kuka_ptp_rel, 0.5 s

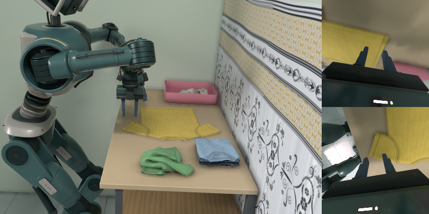R joints 103 7 -111 113 -86 67 12, 317 25 73, 1 0 -100, 100 1 1, 40. L joints 91 67 -107 135 59 -71 74, 384 238 74, 35 -1 -94, 0 100 -1, 41. Torso joints 340. Base. Camera 337 -1340 646, 8 93 -37, 100 -6 6

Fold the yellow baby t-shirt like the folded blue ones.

R: PTP_REL {A1 -3.22, A2 -0.75, A3 -2.92, A4 -2.15, A5 -3.49, A6 -2.09, A7 -0.29}
R: GRIP(36.6)
L: PTP_REL {A1 -4.06, A2 0.32, A3 -1.87, A4 -0.56, A5 -5.54, A6 2.59, A7 1.34}
L: GRIP(37.5)
